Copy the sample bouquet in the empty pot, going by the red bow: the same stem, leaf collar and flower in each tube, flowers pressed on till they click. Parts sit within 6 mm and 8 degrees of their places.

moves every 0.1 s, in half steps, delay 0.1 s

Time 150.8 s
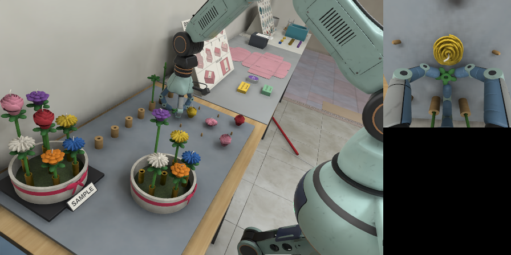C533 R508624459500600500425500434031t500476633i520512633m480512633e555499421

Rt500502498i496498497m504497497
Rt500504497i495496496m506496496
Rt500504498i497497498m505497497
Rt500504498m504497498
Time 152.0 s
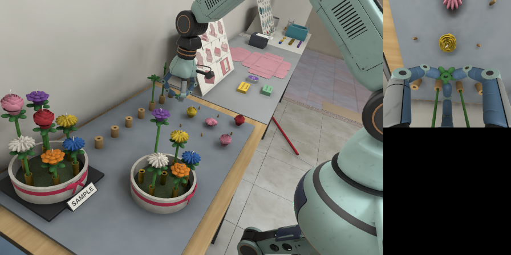C533 R508603459500600500425500434026t500477632i517510632m482510632e562487416

R487398509m505495497
R475404518i497497498
R460414531
R447428542500498500500
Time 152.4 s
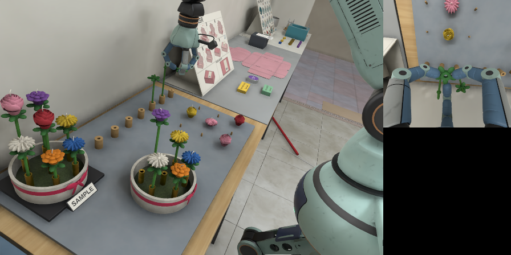C533 R503581462500600500425500434026t500477632i517509632m482510632e565483413

R446448542
R455470535
R468492526
R482510514
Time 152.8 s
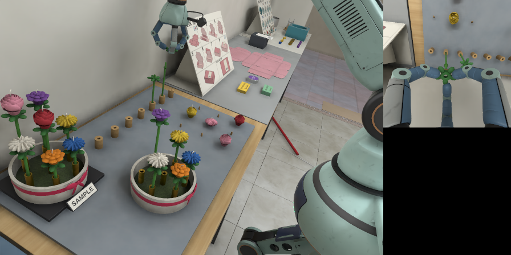C533 R493573470500600500425500434026t500477632i517509632m482510632e560491418

R492512506
hold
Ri497497498m504494497
hold
R500502500
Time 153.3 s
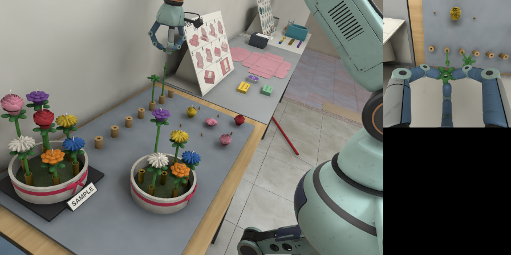C533 R492575471500600500425500434026t500477632i517509632m482510632e559493419

R499514498
R496528497
R496534497
R498536496i498497498m504495497
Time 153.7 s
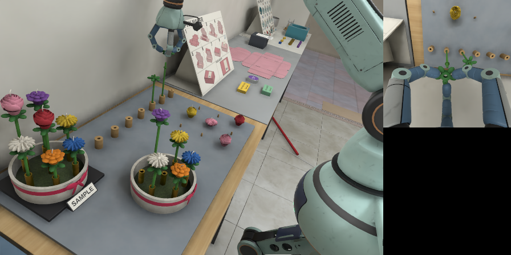C533 R492579470500600500425500434026t500477633i517509632m482510632e558494419

R499532498
R500528500
R500526500
R500522500t500504497i499497499m503496498
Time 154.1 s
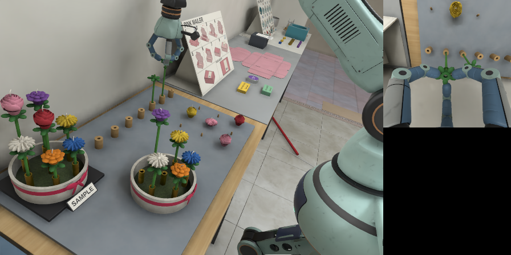C533 R491586470500600500425500434026t500477633i517509631m482510632e556496420

R500514500t500502499i500499499m501499499
Rt500499500i501501500m499501500
Rt500497500i503502500m497502500
Rt500495500i504503500m495502500
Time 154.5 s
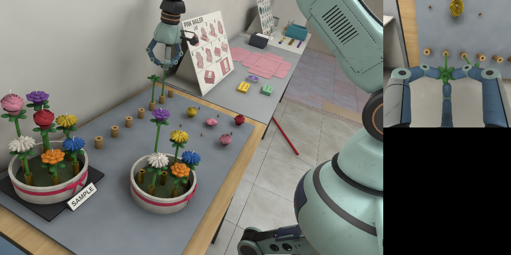C533 R491588470500600500425500434028t500476633i518509631m482511632e556497420

Rt500489502i511507502m489506502
Rt500492501m491505502
Rt500496501m494504502
Ri503502501
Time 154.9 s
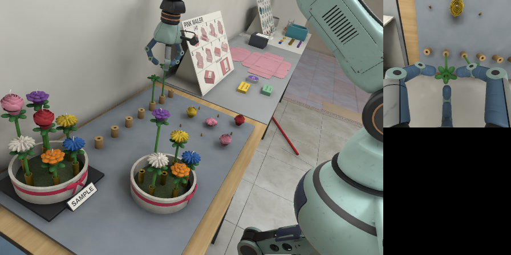C533 R491588470500600500425500434048t500466634i527515633m472515633e556497420

hold
hold
hold
R502482499
R504462498
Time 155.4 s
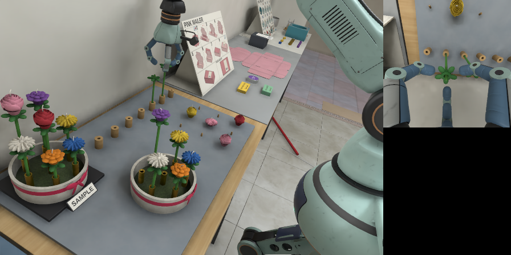C533 R491587470500600500425500434050t500467634i529516634m472516634e556496420

R512448496
R520446496
R523456497
R522474495
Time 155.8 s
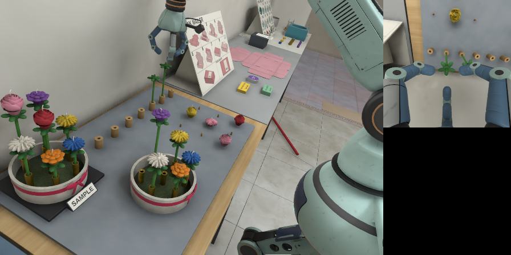C533 R495576469500600501425500434050t500467634i529516634m472516634e561490417

R516498496
R508512498
R502512499
hold
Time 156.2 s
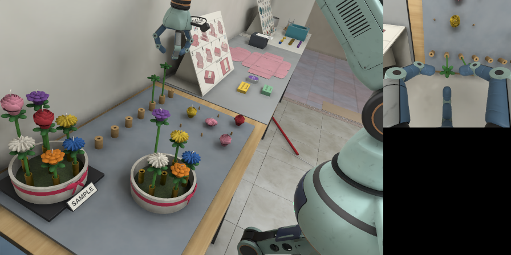C533 R497577469500600500425500434050t500467634i529516634m472516634e562488417

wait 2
Rt500498502i502501502m498501502
Rt500489508i511506509m489507509
Rt500470514i526515514m474515514
Rt500460511i536521511m464521511
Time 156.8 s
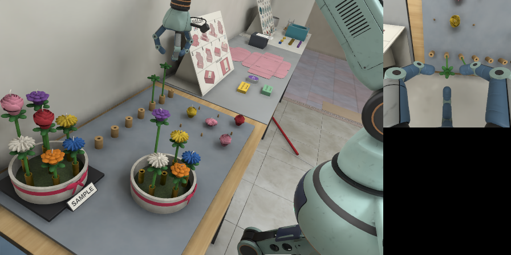C533 R497577469500600500425500434063t500461639i534520639m466520639e562488417

Rt500463504i532519504m468519504
hold
hold
hold
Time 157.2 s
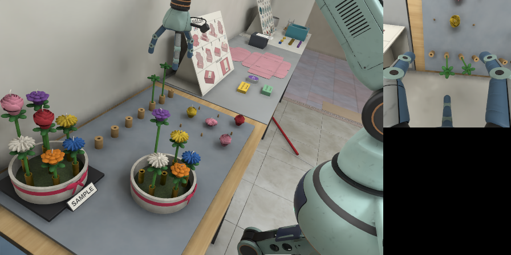C533 R497577469500600500425500434142t500420647i570540647m431540647e562488417

Rt500499500
hold
hold
R514494497t500513500i490494500m510494500
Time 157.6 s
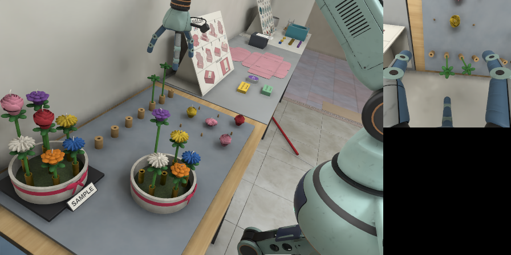C533 R497577469500600500425500434142t500418646i571541647m430541647e562488417

R529490496
R541496492t500511500i490494500m509494500
R549506490t500507499i491495499m508495499
R551512489t500505500i490494500m509495500
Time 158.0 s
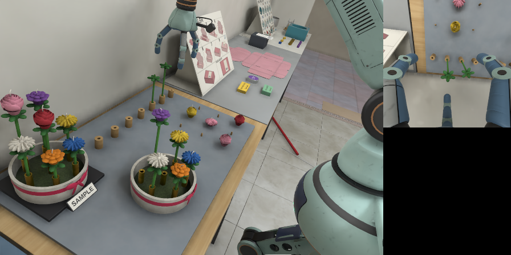C533 R504576467500600500425500434122t500431647i560535647m440535647e567482414

R549514490t500505500i490494500m509495500
R549516490t500506500i489494500m510494500
R549516490499502498500t500507500i490494500m509494500
R549518490t500508500i490494500m509494500
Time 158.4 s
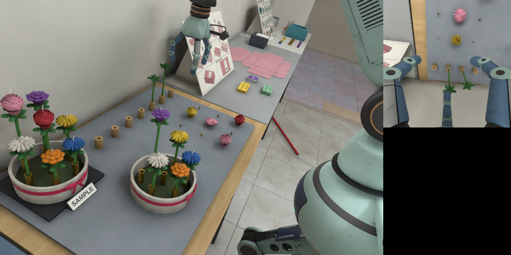C533 R515580465500600500425500434100t500438647i548528647m451528647e572477412

R549518490t500508500i490494500m510494500
R549518490t500508500i490494500m510495500
R549520490t500508500i490494500m510494500
R547520491t500508500i490494500m511494500
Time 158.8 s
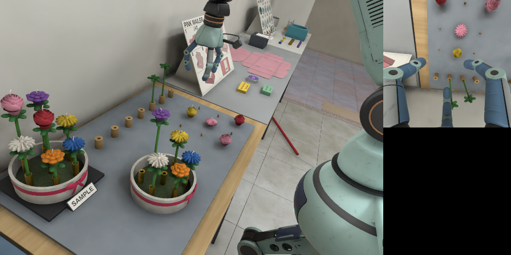C533 R526584463500600500425500434076t500448647i536521647m462522647e577473411

R549520490t500511500i496497500m509495500
R549518490t500512500i495497500m505497500
R549518490t500512500m503498500
R547520491t500501500m503498499
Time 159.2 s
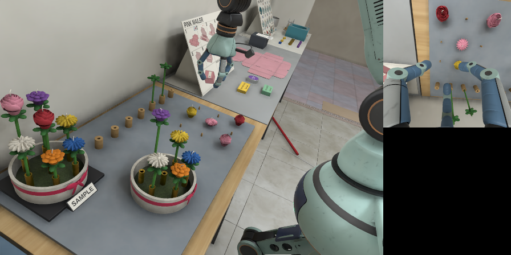C533 R537588461500600500425500434055t500461647i529517647m471517647e581471409

R547520491t500503499i493496498m508496498
R549522490t500501500i498499500m502499500
R546522489t500507499i495497499m505498499
R546522489502502499500t500503501i503502501m497502501
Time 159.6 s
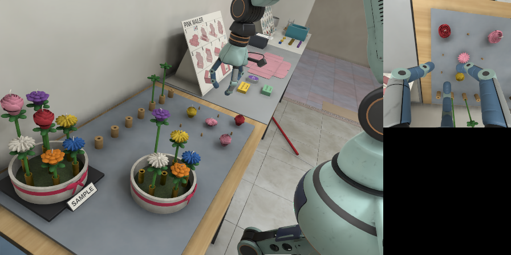C533 R548593459500600500425500434045t500464646i525514646m476514646e584469409

R547524491t500501500i499500500m500500499
R545526492t500501501i503502501m496502501
R543528491t500501500
R541532492
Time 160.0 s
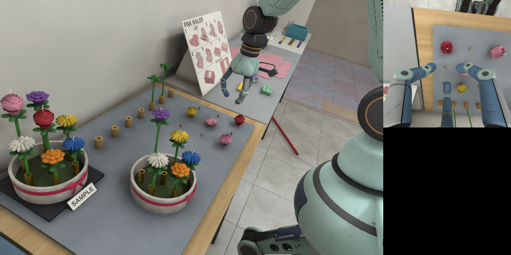C533 R558599457500600501424500435045t500467647i525515647m474515646e586469410

R538534491
R527530495
R514526497
R505516497
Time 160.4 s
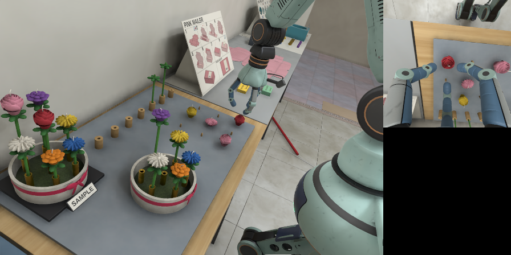C533 R565606455500600501424500435047t500468647i527515647m473516647e585471413

hold
hold
R499516498500504500500
R496534497500508500500
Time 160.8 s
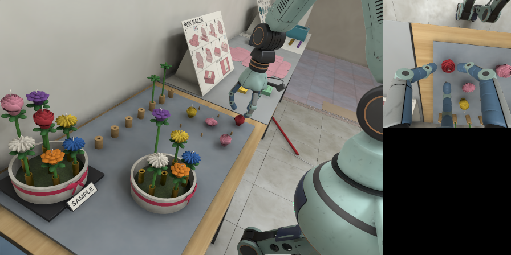C533 R565607455500600501424501435047t500468647i527515647m473516647e585472415

R496542497500508500500
R499538498500506500500
R500532500500504500500
R500526500t500505500i495497500m505497500
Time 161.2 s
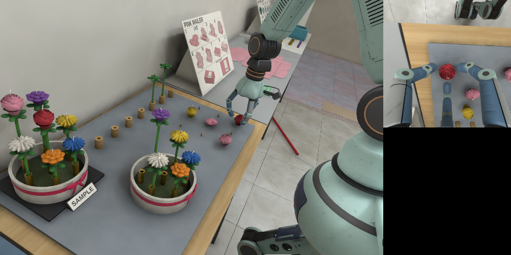C533 R564616454500600500421500439047t500468647i527515647m473516647e581477420

R500516500
Rt500505500i495497500m505497500
Rt500505500i495497500m505497500
Rt500505500i495497500m505497500
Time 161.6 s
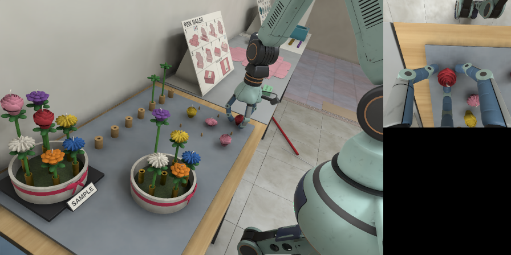C533 R564619454500600500420500439036t500473647i522513647m477513647e580478421

Rt500505500i495497500m505497500
Rt500505500i495497500m505497500
Rt500505500i495497500m505497500
Rt500501500i498499499m502499499
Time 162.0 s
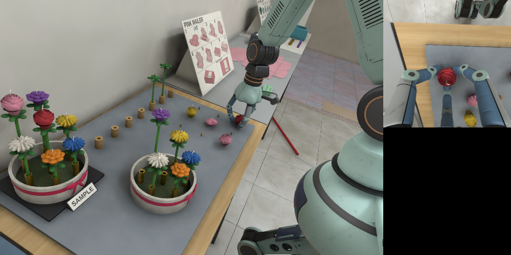C533 R564619454500600500420500439025t500479647i517510647m482510647e580478421

Rt500503499i494497497m506497497
Rt500505497i491495495m509495495
Rm508495496
hold
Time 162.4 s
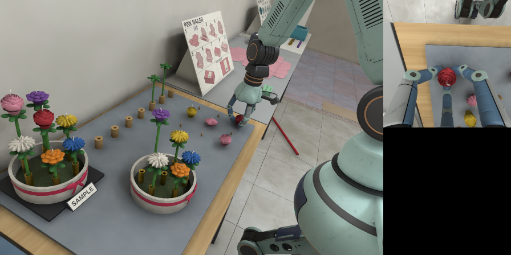C533 R564619454500600500420500439022t500481646i516509647m484510647e580478421

Ri493496497m507496497
R500496500
R500482500
R500470500
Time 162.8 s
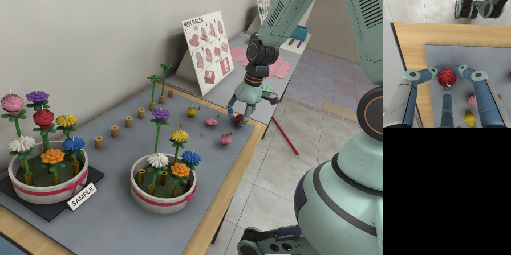C533 R564618454500600500420500439022t500481646i516509646m484509646e581477420

R500466500
R494462501500502500500
R478454501
R457448500500504500500
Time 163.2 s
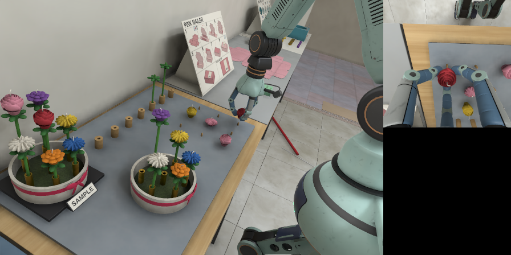C533 R563610455500600501420501440022t500481646i516509646m484509646e584472414

R433446502500508500500
R415448502498508501500
R406454502498508501500
R403460501500510500500
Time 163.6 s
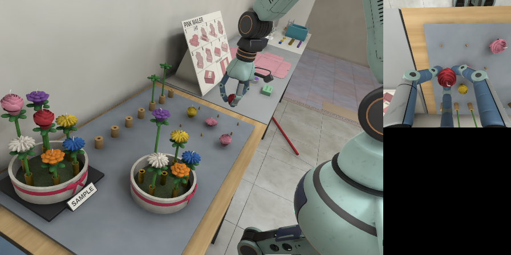C533 R548598455500600500417500444022t500480646i516509646m484509646e581470409

R403462501500510500500
R403464501498510501500
R402464502499510503500
R402464502499510503500
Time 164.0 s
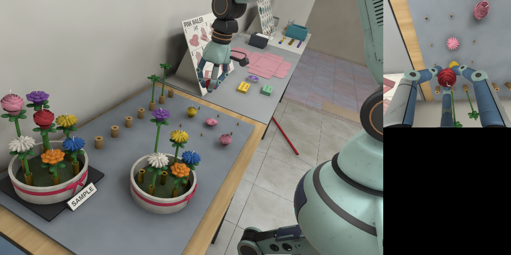C533 R526589455501600500413501451022t500481646i516509646m484509646e574474408

R402464502501510502500
R402466502500510500500
R402470502498510501500
R406474502499508503500
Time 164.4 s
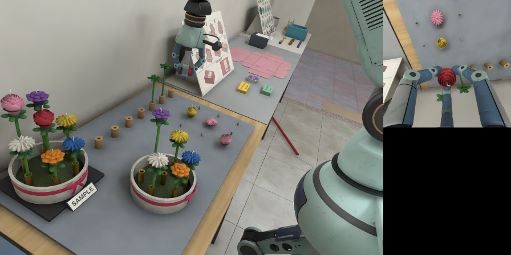C533 R505581455501600500409501458022t500481646i516509646m484509646e565481410

R420482502501508502500
R435492501501506502500
R457504500501504502500i493497497m508498497
R478508501
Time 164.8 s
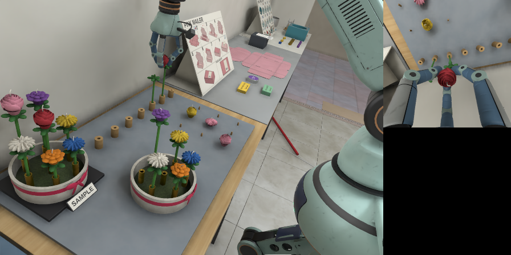C533 R488578455501600500407501463022t500481646i516509646m484509646e557489412

R491506500
R498502501
hold
hold
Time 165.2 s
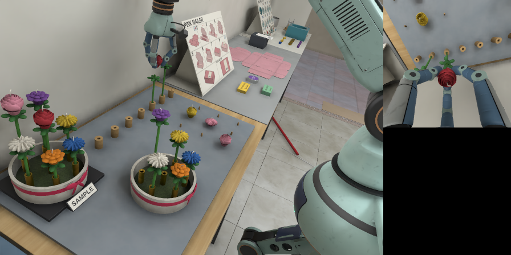C533 R486579455500600501407500464021t500481646i516509646m484510646e556490412

R500524500495500498500
R498544501491500496500
R498538501492500498500
R500522500
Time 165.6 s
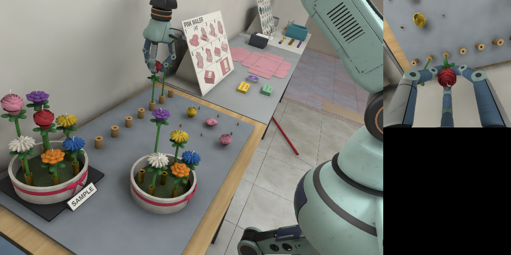C533 R486586455502600496407500463021t500481646i516509646m484510646e554495414

R502512499
R500512500m507496497
hold
hold
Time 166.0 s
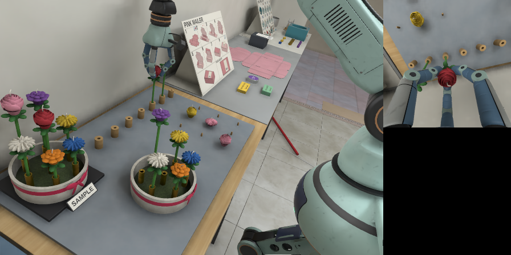C533 R486588455502600496407500463021t500481646i516509646m484510646e553496415

hold
Rt500502500i494498498m506497498
Rt500501499i498499499m502499499
Rt500499500i501500500m499501500
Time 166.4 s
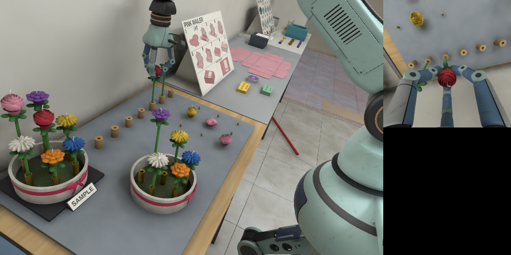C533 R486588455502600496407500463022t500480646i516509646m483509647e553496415

Rt500497500i503502500m497502500
Rt500495500i504503500m496503500
Rt500491500i508505500m493504500
Rt500494500i507504500
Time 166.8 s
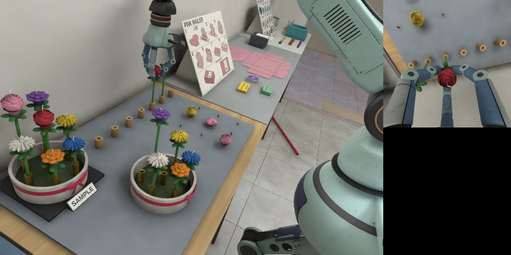C533 R486588455502600496407500463032t500475646i520512647m479512647e553496415

hold
R500498500i502501500
R500484500503500501500
R500468500505500502500t500505501i496497500m505497500
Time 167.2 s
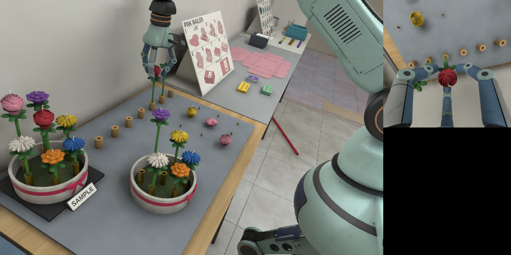C533 R486587455501600496407500463041t500472646i524514647m475514647e554495414

R500464500505500502500t500509501
R500472500505500502500t500504500
R500484500t500505500i496498500m505497500
Ri496498500
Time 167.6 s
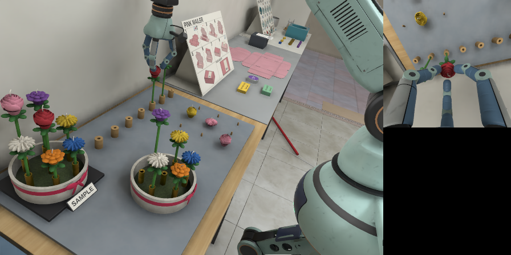C533 R486581456500600500407500464029t500478647i521512647m480511647e556491412

Rt500502499i498499499m502499499
R500504500t500507498i492496497m508495497
R500508500t500501500i498499500m501499500
R500512500
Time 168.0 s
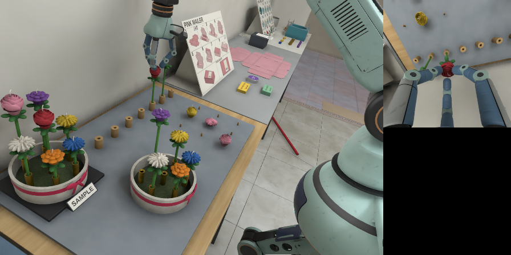C533 R486581456500600500407500463017t500484645i515509645m486508645e556491412

R500514500
R500516500t500498501m498501501
R500518500i501500501
R500518500i501500501m499501500
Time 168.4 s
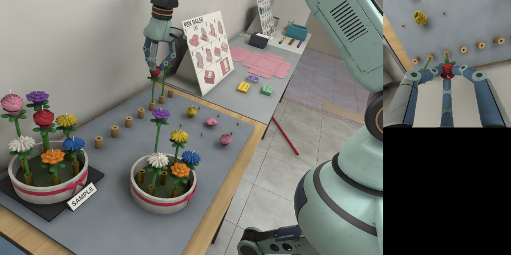C533 R486583456500600500407500463022t500482646i517510646m484509647e555492413

Rt500498501
hold
R498516501
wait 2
R499502498t500488501i509504500m491505500
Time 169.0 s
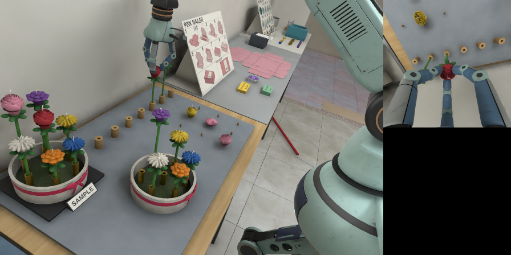C533 R486583456500600500407500463023t500481646i517510647m483510646e555492413

R499490498t500486501i510504500m489506500
R498488501t500487500i510504500m491505500
Rt500498500i503502500m497501500
Rt500503500m501499500
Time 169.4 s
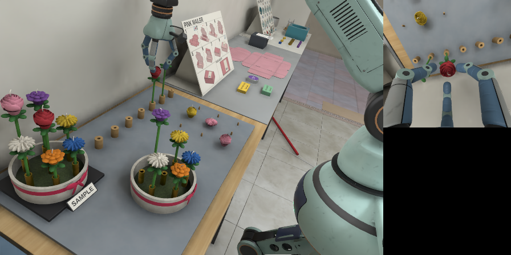C533 R486582456500600500407500463046t500467647i527514647m474515647e556492413

R500504500t500504500i498500500
R500514500
R500524500
R500528500
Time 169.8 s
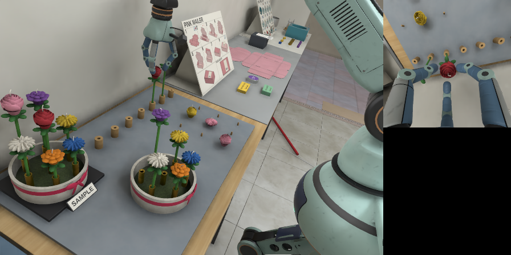C533 R486584456500600500407500463042t500471647i525514647m475514646e555493413

R500528500
R500518500
hold
hold
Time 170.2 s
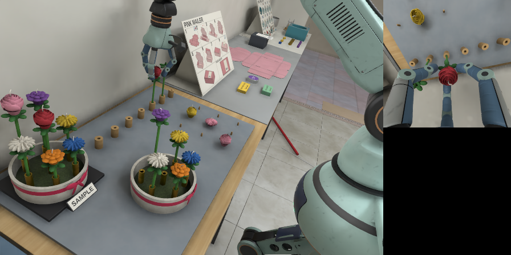C533 R486588456500600500407500463041t500471647i525514647m475514646e554494413

Rt500506500i495497500m504498500
hold
R500502500t500506500i495497500m504498500
Rt500506500i495497500m504498500
Rt500506500i495497500m504498500
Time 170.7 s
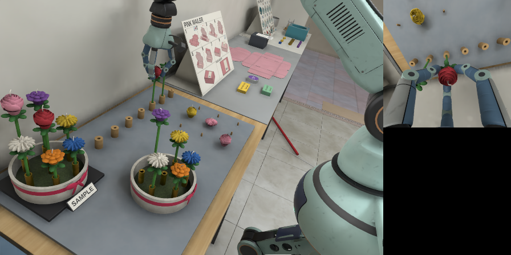C533 R486589456500600500407500463030t500478647i520511647m479512647e554494413

Rt500506500i495497500m504498500
Ri497498500m504497500
Rt500500499i500499499m504497500
Rm504497500
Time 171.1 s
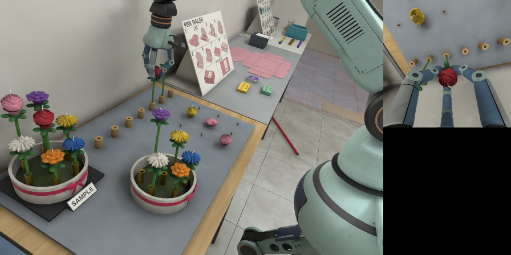C533 R486588456500600500407500463023t500482648i517511648m483510647e554494413

Rt500504498i496497498m502499499
Rt500509497i491495496m505498497
Rt500508498i492496497m503499498
hold
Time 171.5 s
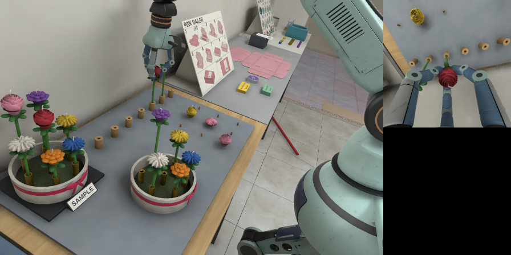C533 R486589456500600500407500463020t500483647i517511647m485509646e554494413

Rt500505498i493494497m504497498
hold
hold
R500486500
R500474500
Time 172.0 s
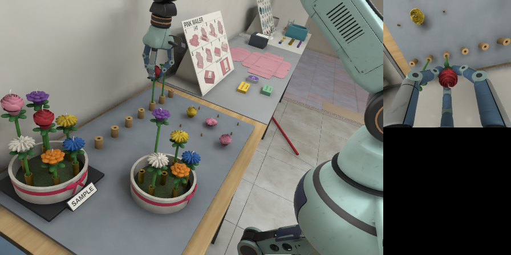C533 R486587456500600500407500463020t500483647i516511647m484509646e554493413

R500464500
R500462500
R500468500
R500478500
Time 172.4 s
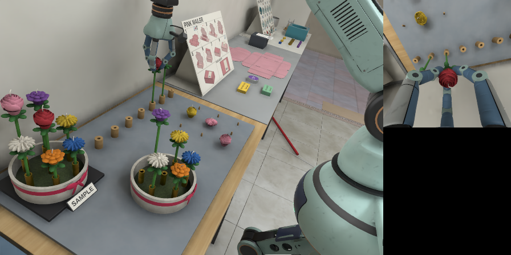C533 R486580456500600500407500463020t500483647i516511647m484509646e556491412

R500490500
hold
R500500500
Rt500505498i494494497m505498498
R499498498
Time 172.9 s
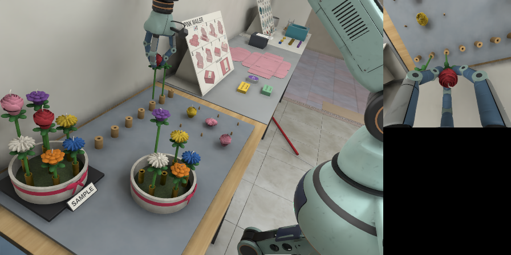C533 R486579456500600500407500463020t500483647i516511647m484509646e556491412

R499486489
R497472477500496500500
R493468449500492500500
R492472425500488500500
